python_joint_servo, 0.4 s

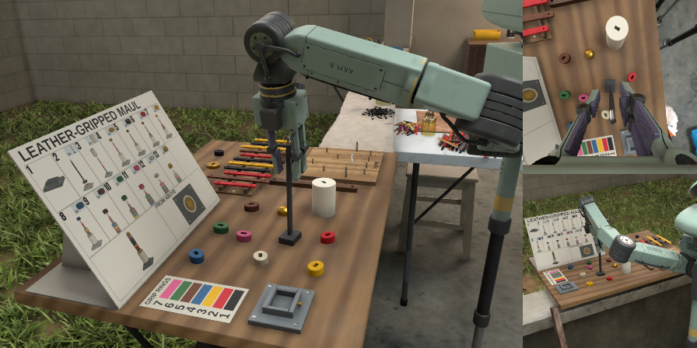R joints -68 110 75 86 58 106 93, 686 143 162, -11 -18 -98, -87 50 1, 32. Torso joints 606. Base. Camera 735 983 492, 0 -92 -38, -100 1 -4
arm.servo_j([-1.180, 1.922, 1.312, 1.506, 1.006, 1.857, 1.616])
arm.gripper.move(0.032)
torso.move(0.606)
base.move(0.000, 0.000, 0.000)

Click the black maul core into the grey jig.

arm.servo_j([-1.196, 1.886, 1.341, 1.559, 1.034, 1.810, 1.610])
torso.move(0.607)
